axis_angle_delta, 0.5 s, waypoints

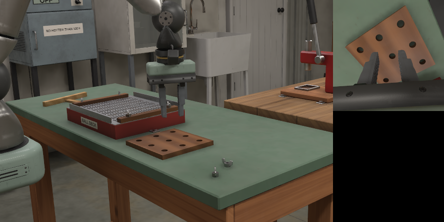R 394 -261 97, 0 0 -100, -88 48 0, 30. Base. Camera -276 -1129 369, 58 78 -24, 79 -61 -5

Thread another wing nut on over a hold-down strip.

position: 1.0 -15.8 -1.6; rotation: 0.00 0.00 1.00 27.6
base: 0.0 0.0 0.0
